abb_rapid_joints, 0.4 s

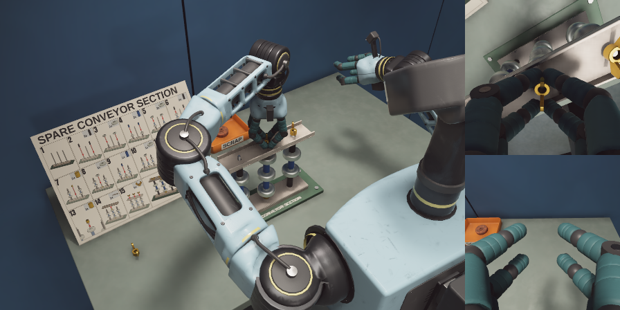R joints 26 33 -3 125 28 -80 108, 584 -278 292, 90 7 -44, 8 -100 -1, 30, tips 19 -23 131, 19 23 131, -19 24 131, -19 -23 131. L joints 104 15 -92 79 -77 94 -50, 493 17 236, 0 0 -100, -41 -91 0, 0, tips 19 7 131, 19 -8 131, -19 -8 130, -19 7 131. Torso joints 725. Base. Camera -211 439 941, 67 -31 -68, -45 -89 -4
T_ROB_R: MoveAbsJ [25.5,33.4,-2.8,124.7,27.8,-79.6,108.2], vmax, fine, tool0;
T_ROB_R: g_MoveTo 29.6;
T_ROB_R: Set_thumb [18.6,-23.0,131.1];
T_ROB_R: Set_index [18.6,22.8,131.2];
T_ROB_R: Set_middle [-18.6,23.6,131.3];
T_ROB_R: Set_ring [-18.6,-23.1,131.0];
T_ROB_L: MoveAbsJ [104.3,14.6,-92.3,78.7,-76.7,94.2,-50.2], vmax, fine, tool0;
T_ROB_L: g_MoveTo 0.0;
T_ROB_L: Set_thumb [18.6,7.1,130.7];
T_ROB_L: Set_index [18.6,-7.7,130.8];
T_ROB_L: Set_middle [-18.6,-8.0,130.3];
T_ROB_L: Set_ring [-18.6,6.9,130.8];
Set_torso [725.1];
Set_base [0.0,0.0,0.0];

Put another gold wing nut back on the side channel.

T_ROB_R: g_MoveTo 29.3;
T_ROB_R: Set_thumb [18.6,-22.6,131.0];
T_ROB_R: Set_index [18.6,22.4,131.1];
T_ROB_R: Set_middle [-18.6,23.4,131.2];
T_ROB_R: Set_ring [-18.6,-22.8,130.9];
T_ROB_L: MoveAbsJ [104.3,14.6,-92.3,78.6,-76.7,94.1,-50.4], vmax, fine, tool0;
T_ROB_L: g_MoveTo 11.0;
T_ROB_L: Set_thumb [18.6,14.7,131.0];
T_ROB_L: Set_index [18.6,-15.0,131.0];
T_ROB_L: Set_middle [-18.6,-15.8,130.5];
T_ROB_L: Set_ring [-18.6,15.0,131.2];
Set_base [0.1,0.1,0.0];
